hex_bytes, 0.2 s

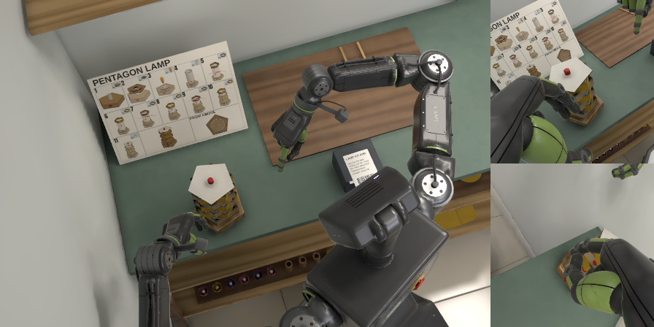R -14 1488 806, 0 100 0, -73 0 -69, 0, tips 33 79 94, 29 109 121, 5 40 64, -10 38 59, -22 38 55. L -242 1443 549, 34 94 3, 9 0 -100, 45, tips 15 -17 124, 23 -77 126, 7 -77 125, -10 -40 66, -21 -39 59. Base. Camera 1740, -8 88 46, 100 9 0

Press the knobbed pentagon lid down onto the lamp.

8097FF7FD800800800FFF80080080080080080080080080080080080080080080082685A7EF7ED7D783188D800800800800800800800800800800800800800800800800800800
